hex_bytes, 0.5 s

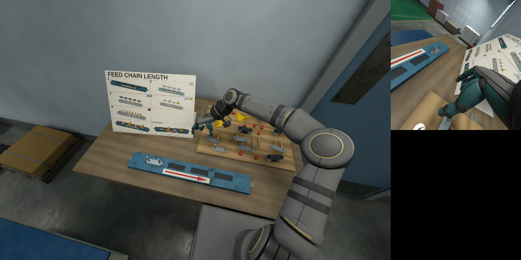R 28 551 434, -5 98 -20, -97 0 25, 47, tips 13 -1 104, 12 80 105, 5 37 62. Base. Head 13 50. Camera 1504, 0 77 64, 100 0 0

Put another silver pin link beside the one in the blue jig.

67E6688DC7F35F38DF6CA800800800800800800800800800800800800800800
